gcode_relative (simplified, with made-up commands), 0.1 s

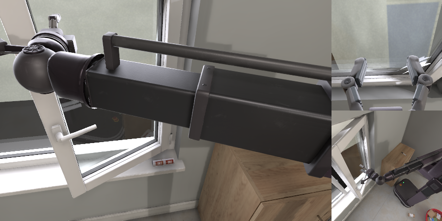R 342 805 792, 94 34 0, 0 0 100, 51. Camera -124 511 960, 79 6 -61, 12 -99 5

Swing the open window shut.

G91 G1 X0.4 Y-0.3 Z-0.9
